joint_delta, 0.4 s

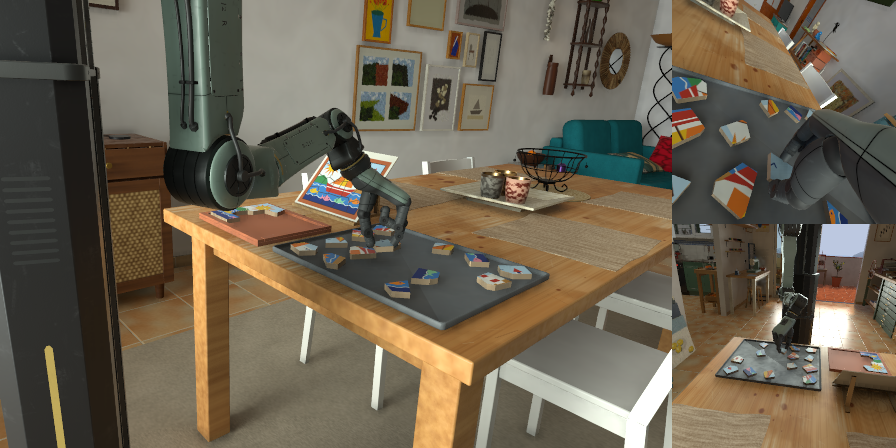R joints -41 -6 108 -31 -80 55, 452 204 57, 2 0 -100, 97 -26 2, 18, tips 19 30 149, 20 81 150, 8 53 76, -13 51 68. Torso joints 698. Base. Camera -23 -691 371, 36 89 -27, 93 -36 5

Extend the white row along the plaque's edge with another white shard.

R367550465475477527485t501511498i501489498m500500500r500500500 B500500500
